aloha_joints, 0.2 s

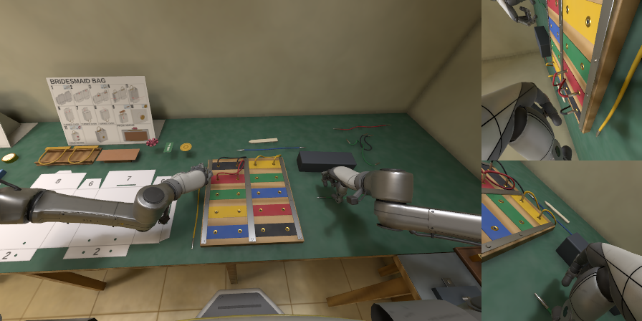R joints 17 84 -58 133 14 -43 71, 480 -341 47, 4 1 -100, 97 24 4, 20, tips 16 26 122, 17 76 124, 7 47 80, -11 43 71. L joints 51 61 -98 123 -36 -50 38, 561 146 82, 86 17 -49, -19 98 0, 20, tips 16 -25 122, 17 -76 123, 7 -47 80, -11 -43 71. Torso joints 732. Base. Head -2 49. Camera 132 -4 628, 66 -3 -75, -4 -100 0
[0.894, 1.070, -1.714, 2.151, -0.624, -0.877, 0.666, 0.19, 0.016, -0.025, 0.122, 0.017, -0.076, 0.123, 0.007, -0.047, 0.080, -0.011, -0.043, 0.071, 0.304, 1.459, -1.014, 2.316, 0.242, -0.758, 1.235, 0.19, 0.016, 0.026, 0.122, 0.017, 0.076, 0.124, 0.007, 0.047, 0.080, -0.011, 0.043, 0.071, 0.732, 0.000, 0.000, 0.000, -0.040, 0.848]

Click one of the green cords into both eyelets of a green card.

[0.895, 1.070, -1.715, 2.152, -0.623, -0.879, 0.665, 0.19, 0.016, -0.026, 0.122, 0.017, -0.075, 0.123, 0.007, -0.047, 0.080, -0.011, -0.043, 0.071, 0.303, 1.458, -1.016, 2.313, 0.237, -0.756, 1.236, 0.19, 0.015, 0.025, 0.122, 0.017, 0.076, 0.123, 0.007, 0.047, 0.080, -0.011, 0.043, 0.071, 0.732, 0.000, 0.000, 0.000, -0.041, 0.848]
